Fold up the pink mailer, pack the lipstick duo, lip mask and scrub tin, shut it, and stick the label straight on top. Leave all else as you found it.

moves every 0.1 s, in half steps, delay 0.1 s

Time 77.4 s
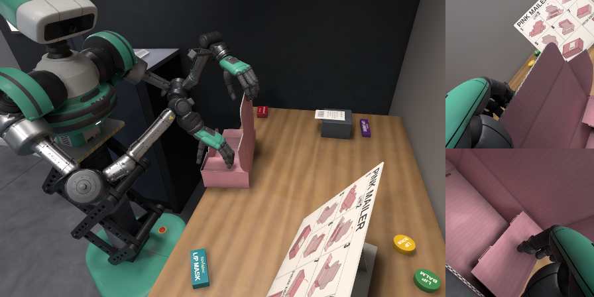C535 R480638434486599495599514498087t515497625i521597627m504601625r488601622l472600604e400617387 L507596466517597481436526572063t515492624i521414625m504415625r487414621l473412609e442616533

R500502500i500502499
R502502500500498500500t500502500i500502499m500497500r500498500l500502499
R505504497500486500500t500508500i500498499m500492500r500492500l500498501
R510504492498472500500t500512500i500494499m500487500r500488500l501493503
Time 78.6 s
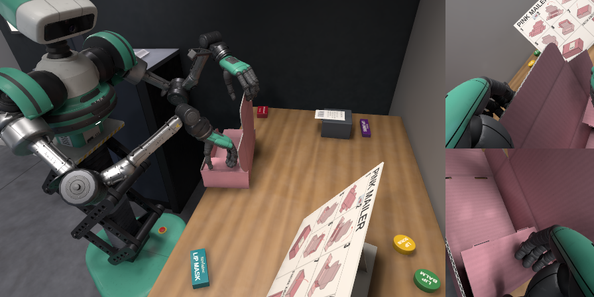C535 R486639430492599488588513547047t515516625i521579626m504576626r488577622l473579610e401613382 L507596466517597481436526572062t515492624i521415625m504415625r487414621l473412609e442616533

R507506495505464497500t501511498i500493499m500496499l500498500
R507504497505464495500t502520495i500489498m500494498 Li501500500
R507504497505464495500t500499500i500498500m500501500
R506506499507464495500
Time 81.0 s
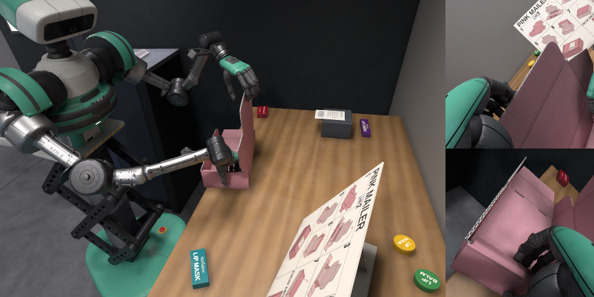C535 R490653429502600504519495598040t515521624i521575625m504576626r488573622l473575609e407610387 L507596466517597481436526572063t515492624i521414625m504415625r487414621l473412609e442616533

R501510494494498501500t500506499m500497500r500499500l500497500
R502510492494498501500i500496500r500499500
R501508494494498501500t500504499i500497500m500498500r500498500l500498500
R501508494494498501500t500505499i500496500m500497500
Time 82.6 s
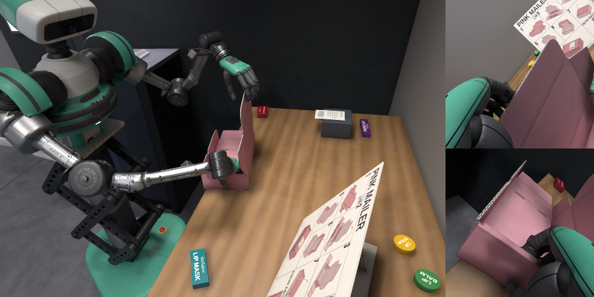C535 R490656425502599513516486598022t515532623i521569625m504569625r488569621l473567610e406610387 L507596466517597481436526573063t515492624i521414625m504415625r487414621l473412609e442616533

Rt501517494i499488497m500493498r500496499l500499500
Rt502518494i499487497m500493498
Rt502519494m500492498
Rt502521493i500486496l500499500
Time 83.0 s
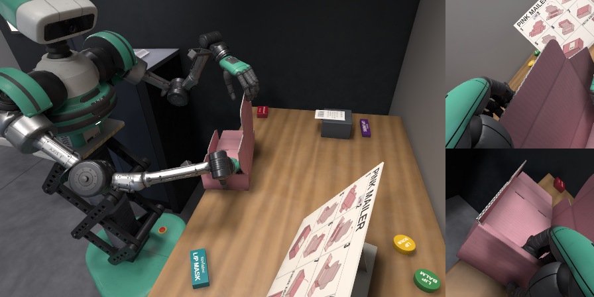C535 R490656425502599513516487598021t515532623i521568625m504568625r487568621l473566610e406610387 L507596466517597481436526573063t515492624i520414625m504415625r487414621l473412609e442616533

Rt502523492i500485496m500491498l500498500
Rt502524491i500484495m500491497r501496499 Li501501500
hold
Rt502526490i499484495m500491497l500497499
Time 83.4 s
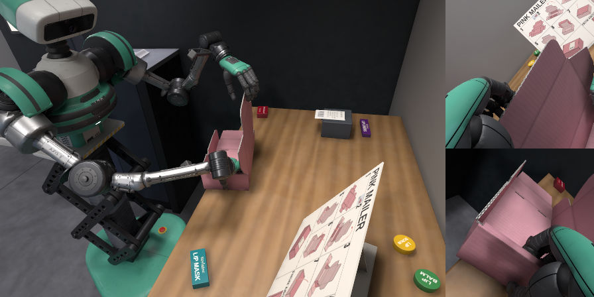C535 R490656425502599513516487598018t515533623i521566625m504567625r488567621l473565610e406610387 L507596466517597481436526573063t515492624i521415625m504415625r487414621l473412609e442616533

hold
Rt503526489i499484495m500491497r500497500
R498498502t503526488i499484494m500491497r500497500l500498500 Li500499500
R495496503t503525488i499483494m500491497r500497500
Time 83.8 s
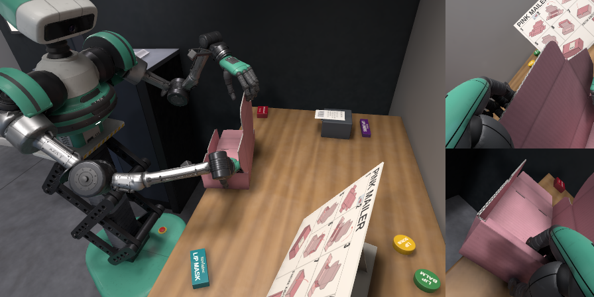C535 R490656425502599513516487598009t515538622i521562624m504563624r488564621l473563609e406610387 L507596466517597481436526572062t515492624i521415625m504415625r487414621l473412609e442616533

R495496503t503523489i499483494m501492498r500497500
Rm501492497l500498500
Ri499482493m501491497r500497499
Rt503525488i499481493l500498500
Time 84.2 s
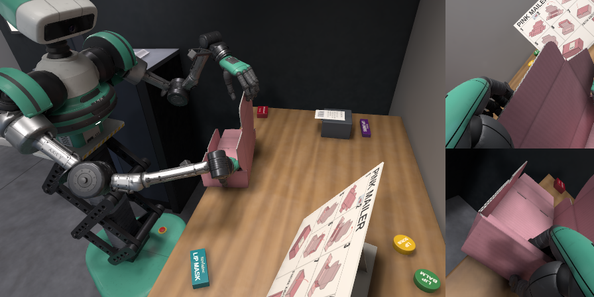C535 R490656425502599513516486598004t516542622i520560624m504560624r488561621l472562609e406611386 L507596466517597481436526573063t515492624i521414625m504415625r487414621l473412609e442616533

Rt502522490i500484494m500492497
R501500504494500501500t501510497i501494498m500497499r500499500l500499500
R503502507483500503500t500500499i501501500m500501500r500501500l500501500
R502504511477500503500t500499500i500502500m500502500r500502500l500502500
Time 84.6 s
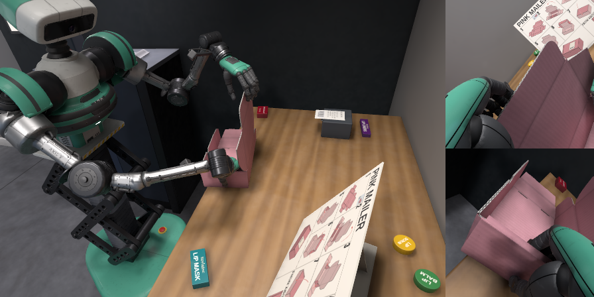C535 R490656426502599510516489598005t516540623i520560625m504560625r488561621l472561609e406610387 L507596466517597481436526573063t515492624i521414625m504415625r487414621l473412609e442616533

R500506510477502503500i500502500m500502500r500503500l500503500 Li500501500
R501504506483502503500t500499500i500502500m500502500r500503500l500503500
Rt500496500i500504500m500504500r500505500l500505500
Rt500490501i500506500m500505500l500506500
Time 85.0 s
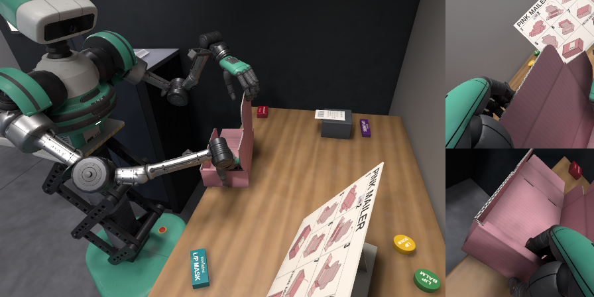C535 R490657427500600497516503599010t515538623i520563625m504563625r488564621l472564609e408609388 L507596466517597481436526572063t515492624i521415625m504415625r487414621l473412609e442616533

Rt500489501i500504500r500503501
Rt500492501
hold
R498498500t500497501i500502501m500502501r500502500l500502500
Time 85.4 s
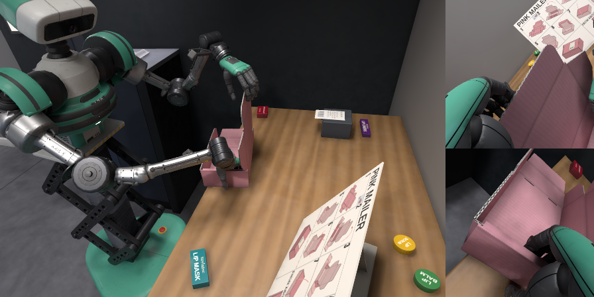C535 R490657426500600496516504599025t515528624i520568625m504568625r488568622l473570609e408608388 L507596466517597481436526572063t515492624i521415625m504415625r487414621l473412609e442616533

R491482502502498500500t500497500
R481462504504498499500t500498500m500502500l500502500e488500477
R479442504504498499500
R482430500504500499500 L498498500
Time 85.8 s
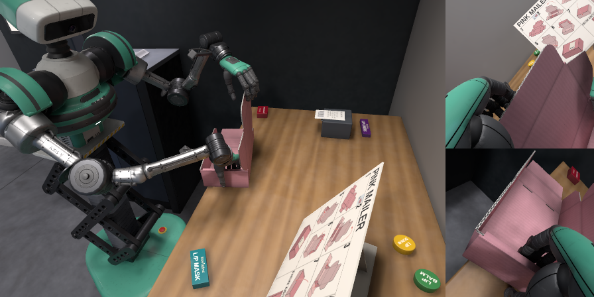C535 R488652427500600498516502599031t515524624i521570626m504570625r488570622l473572609e407609386 L508596466517597481436526573063t515492624i521415625m504415625r487414621l473412609e442616533

R488430489504500501500
R493440476
R495468474
R497496483
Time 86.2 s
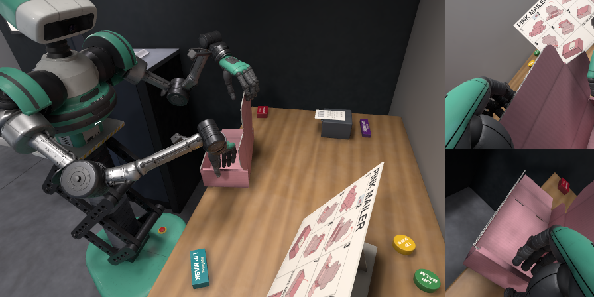C535 R486639424501600500515500599031t515524624i521570626m504570625r488570622l473572609e406606381 L507596466517597481436526572063t515492624i521415625m504415625r487414621l473412609e442616533

R497516493
R500520498
R500518498
Ri501501500
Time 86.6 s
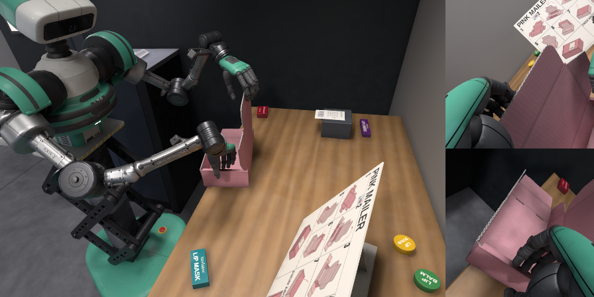C535 R485640423501600501515499599030t515524624i521568625m504569624r488570622l473572609e405606381 L507596466517597481436526572063t515492624i521415625m504415625r487414621l473412609e442616533

Ri501502500
Rm499502501
Rm499502502
Ri500503500
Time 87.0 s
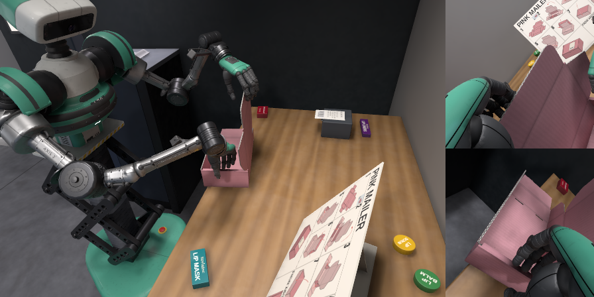C535 R485640423501600501515498599030t515524624i521569625m504569624r488570622l473572609e405607381 L507596466517597481436526572063t515492624i521415625m504415625r487414621l473412609e442616533

Rm499503502
R497516493i500503501m500503503 L503500496 B500499502
R496516491498502502500i500501501m500504503 L504500491500502500500 B500498505
R495516485498504502500i500499500 L503500484500504500500 B500496510
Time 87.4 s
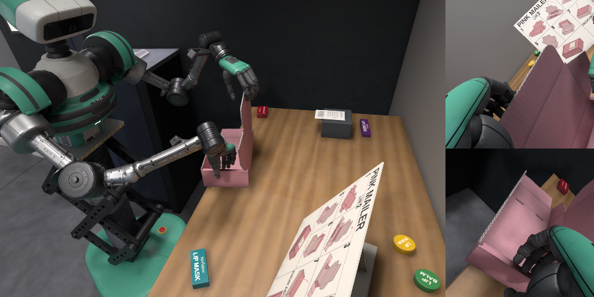C535 R485640423501600501515499599031t515524624i521571625m504568624r488570622l473572609e405607381 L507596466517597481436526572063t515492624i521415625m504415625r487414621l473412609e442616533

R494516480497506504500i500498500m500505503 L505500478500506500500 B499495513
R492516478497508504500 L505500477500508500500 B499493516
R490516478497508504500m499505504 L506500473500508500500 B499492519
R491516476496510501500m500505504 L506500471500508500500 B500491522
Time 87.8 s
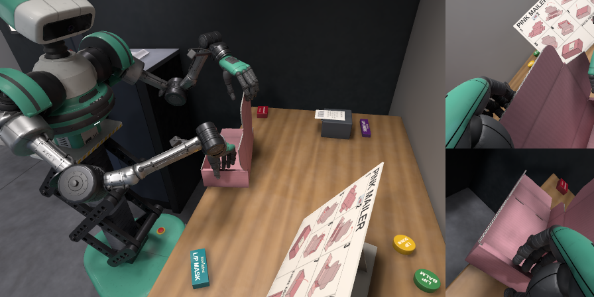C535 R485640423501600501515498599031t515524624i521571626m504569624r488570622l473572609e405608378 L507596466517597480436526573063t515492624i521415625m504415625r487414621l473412609e440615532

R491516474496510501500i500498500m500506504 L507500469500510500500 B500491522
R492516472497510504500 L509500469500510500500 B500491522
R491518474497508504500 L509502469500508500500 B499492522
R491518476497508504500i500499499 L508502471500508500500 B499492521
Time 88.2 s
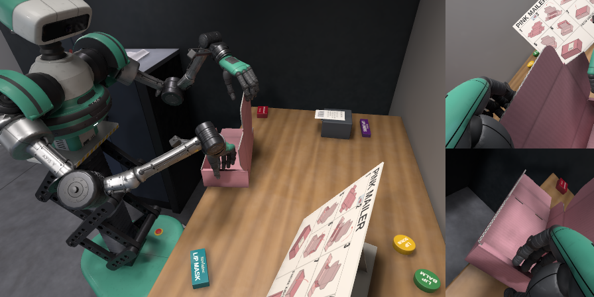C535 R485640423501600501516498599030t515524624i521569626m504570625r488570622l473572609e407609374 L507596465517597481437526573063t515492624i521415625m504415625r487414621l473412609e437614530

R492518478497508504500i500500499m499506503 L507500477500508500500 B499492519
R492518480497506504500 L506500479500506500500 B500493517
R494518482497506504500i500501500m500507503 L504500480500504500500 B500495513
R496518489 L504502489 B500497509
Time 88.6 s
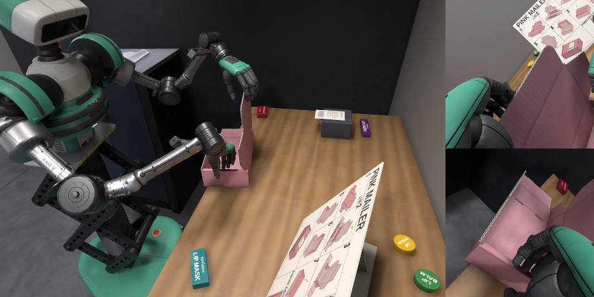C535 R485640423502600502515498599031t515524624i521570625m504570625r488570622l473572609e408610371 L507596465517597481436526573063t515492624i521415625m504415625r487414621l473412609e434612528

R499518494 L503502495498502500500 B500498505
hold
hold
hold
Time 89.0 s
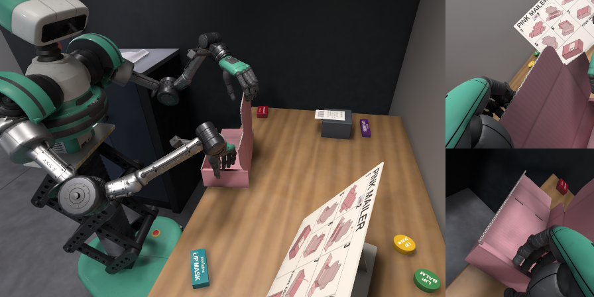C535 R485640423501600502515498599031t515524624i521570625m504570625r488570622l473572609e409610370 L507596465517596480436526572063t515492624i521415625m504415625r487414621l473412609e433612528

R502498502500500500500m499507503 L505500505t500499500r500501500l500501500
R505482513502502500500 L523494537t500495500i500505500m500505500r500505500l500505500
R508468530500504502500 L539488576l500505500
R512470560491512504500m500497498 L537486604t500495500i500505500m500505500r500505500l500505500
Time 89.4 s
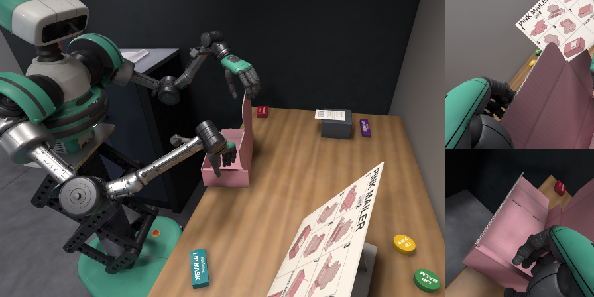C535 R486638423501600503516497599034t515524624i521570625m504575628r488570622l473572609e409610370 L509596468517597480436526573060t515491624i521416625m504416625r487416621l473414609e434612529

R513486584483518505500m501494497 L524488611t500496500i500504500m500504500r500503500l500503500
R516520581483518503500 L512492609500498500500t501492500i500504500m500502500
R518554559489512502500 L500500598500496500500t500499500i500501500m500502500r500501500
R521582529496506501500m500499500 L471522570502492502500t500493499i500504499m500503499
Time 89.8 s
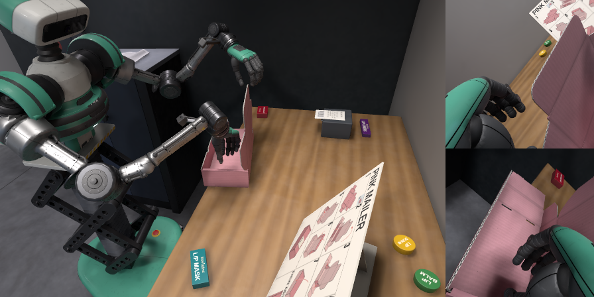C535 R489638439498600493526508596031t515524624i521570625m504571625r488570622l473572609e415608378 L515593492517596480436527572046t515483624i521423625m504422625r487421621l473419609e433608538

R518594510 L440544543504486503500t500502500i500499500m500501500
R512582501 L419558526504480503500t500502500i500499500m500499500e420562532
R504562499 L410562520504478503500
R502544498 L408564518502478502500
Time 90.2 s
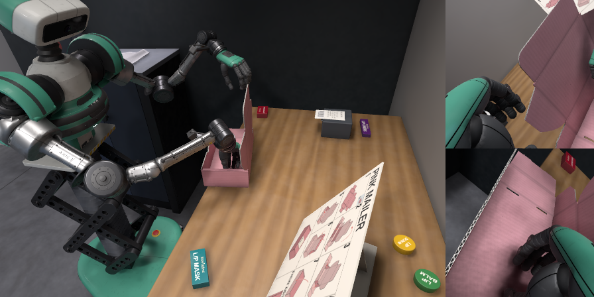C535 R492655441497600492528509596031t515524624i521570625m504570625r488570622l473572609e416611385 L503602501519597483428525565046t515483624i521423625m504423625r487421622l473419609e421616546

R500534498 L409566514502480502500
R498526498i500501501 L417574505502484502500
L430582493501488504500
Ri500504502m500504501 L443590482e403538486
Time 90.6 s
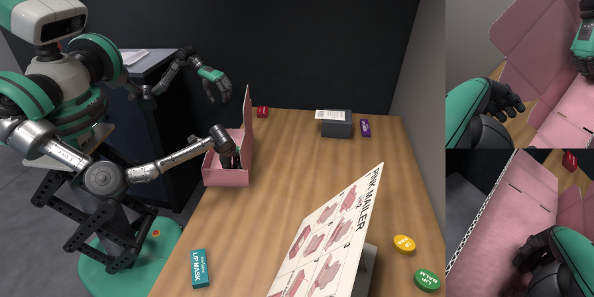C535 R493657442498600493528507596028t515524624i521566624m504567624r488570622l473572609e415612386 L484617504520597487420524555047t515484624i521423625m504422625r487421622l473419609e400627550

Ri500506502m499504501 L449594471502498502500
Rm499505502 L452598467
Ri500508503 L456590468
Ri500508503m500505502 L472558480
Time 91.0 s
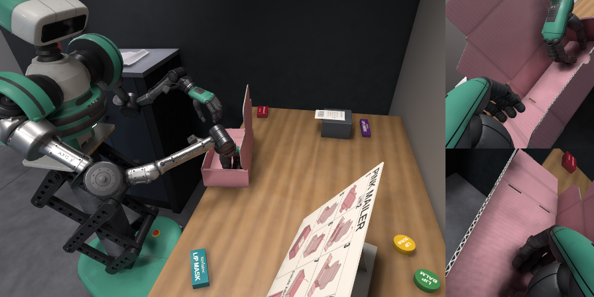C535 R493657442498600494528506596028t515524624i521566624m504568624r488570622l473572609e415612386 L474636499519597488419523553047t515484624i521423625m504422625r487421622l473420609e380633547

Ri500509503
Ri500510502m500505502
R499526494
Ri500511502
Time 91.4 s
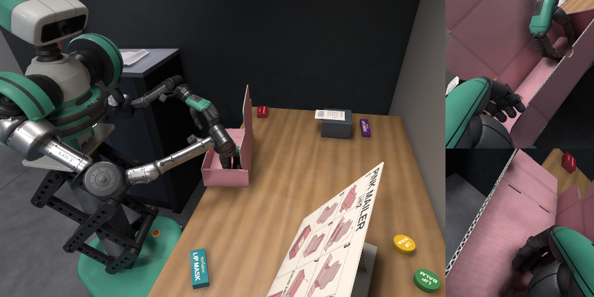C535 R493657442498600494528506596029t515524624i521566625m504570625r488570622l473572609e415612386 L471641497519597488419523554047t515484624i521422625m504422625r487421622l473420609e372634546

Ri500512502
L506502499
Ri500513502
Ri500514502m500504502
L506502501
